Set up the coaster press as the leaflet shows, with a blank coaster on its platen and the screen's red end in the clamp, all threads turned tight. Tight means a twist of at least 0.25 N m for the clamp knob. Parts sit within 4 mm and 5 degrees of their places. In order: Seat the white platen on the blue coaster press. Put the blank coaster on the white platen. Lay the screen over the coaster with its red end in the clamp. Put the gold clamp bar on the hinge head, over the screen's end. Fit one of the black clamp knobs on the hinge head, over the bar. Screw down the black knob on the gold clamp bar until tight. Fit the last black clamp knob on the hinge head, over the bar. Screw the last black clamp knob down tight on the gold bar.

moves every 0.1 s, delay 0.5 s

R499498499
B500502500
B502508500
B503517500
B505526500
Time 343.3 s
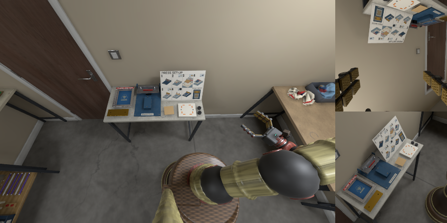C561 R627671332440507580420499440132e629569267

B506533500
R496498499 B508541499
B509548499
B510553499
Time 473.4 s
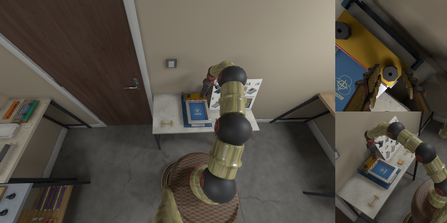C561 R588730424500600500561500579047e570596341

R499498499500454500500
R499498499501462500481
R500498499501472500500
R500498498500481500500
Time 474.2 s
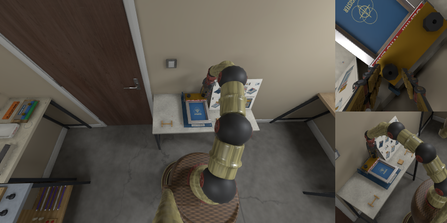C561 R587730424500600501427499568047e570595341

hold
hold
R500498499500513500490
R500498499500528500500
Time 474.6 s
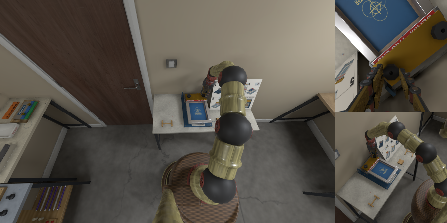C561 R588730424500600500419500559035e570595341

R499498499500542500500
R499498500500551500500
R499498500500554500500
R499498500500555501500
R499498501500555501500
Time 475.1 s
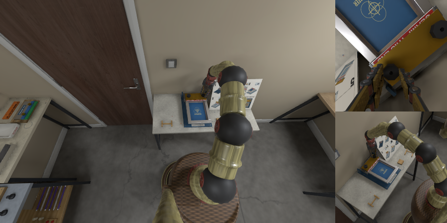C561 R588730424500600500424500565035e570595341

R499498501500555501500
R499498501500555501500
R499498502500555501500
R499498502500555501500
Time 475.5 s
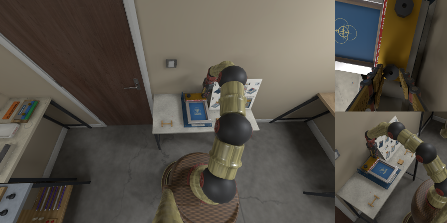C561 R588730424500600500484500599034e570595342

R500498502500555501500
R500498502500555501500
R500498502500555501500
R501498503501555501500
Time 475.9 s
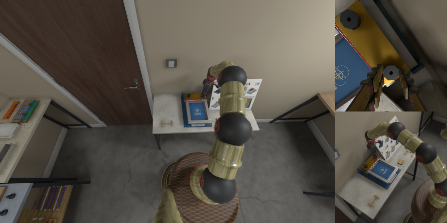C561 R588730424501600500561500579034e570595342

R501498502501555501500
R501498502501556501500
R502498502501556501500
R502498502501555501500
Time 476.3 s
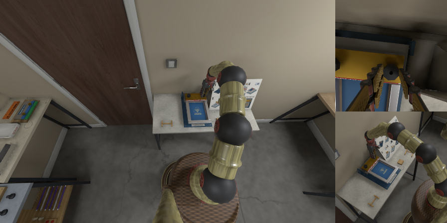C561 R588730424501600499600499509034e570596342

R502498502501555500500
R502498501501555500500
R502498501501555500500
R502498501501555500500
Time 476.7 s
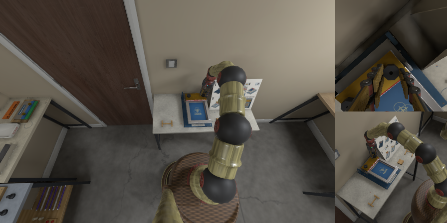C561 R587730424500600499574499433034e570596342

R502498500501555500500
R502498500500555500500
R502498500500554500500
R502498499500547500500
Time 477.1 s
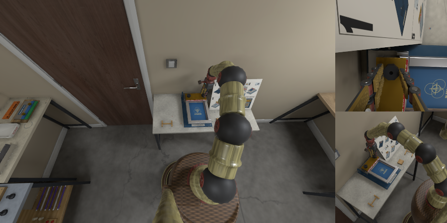C561 R587730424499600499501499400034e570596342

R502498499500538500500
R501498499500528500500
R501498499500519500513
R501498499500510500500
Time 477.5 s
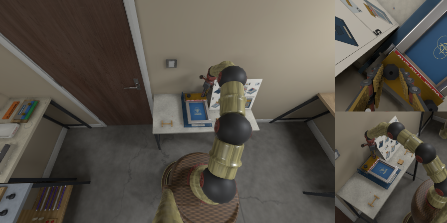C561 R587730424499600500427499431034e570596342

hold
hold
hold
hold
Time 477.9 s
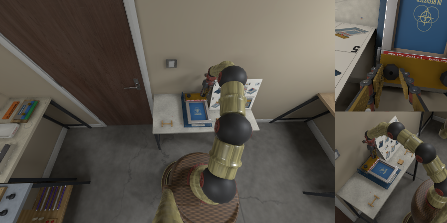C561 R587730424500600500402500483034e570595341

R500498498500498500500
R499498498500487500500
R499498498500473500500
R500498499500457500500
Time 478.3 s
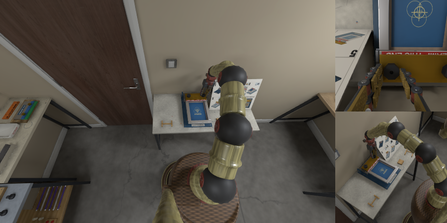C561 R588730424500600501400500491043e570595341

R500498499501446500500
R500499499501442500500
R500499498500442500500
R500498498500442499500
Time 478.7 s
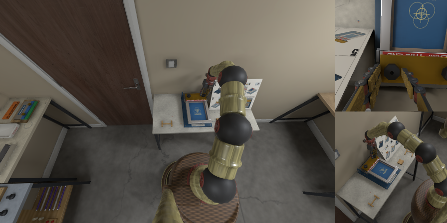C561 R588730424500600500401500483047e570595341

R500498499501441499500
R500498499501441500500
R500498498500441500500
R500498498500441500500
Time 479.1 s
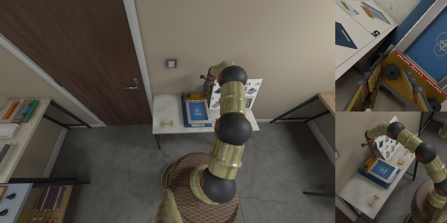C561 R587730424499600500439500421047e570595341

R500498499500441500500
R500498499501441499500
R500498499501442499500
R499498498500442500500
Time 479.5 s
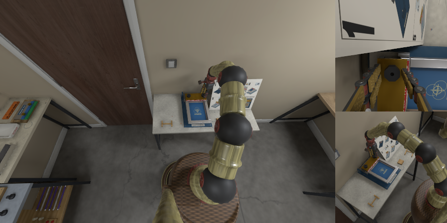C561 R588730424499600500522500402047e570596341

R499498499500441500500
R500498499501441499500
R500498499501441499500
R500498499500441500500
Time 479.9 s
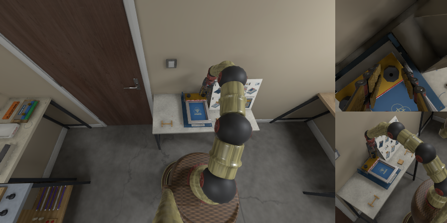C561 R588730424500600500590500456047e570596341

R500498499500441500500
R500498499501442500500
R500498498501442500500
R500498498501441499500
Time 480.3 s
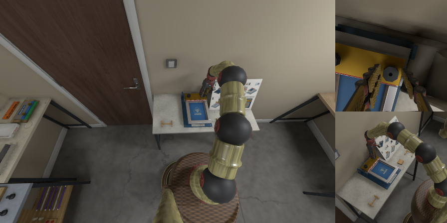C561 R588730424500600500591500541047e570595341

R500498499501442499500
R499498499500451500500
R500498499500462500460
R500498499500473500460
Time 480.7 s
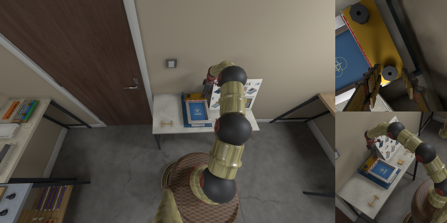C561 R588730424500600500526500597047e570595341

R500498498500481500460
R500498498501490500500
R500498499501497500460
hold
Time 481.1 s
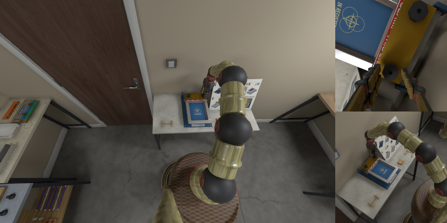C561 R588730424500600500447500585047e570595341

hold
hold
hold
R499498499500514500500
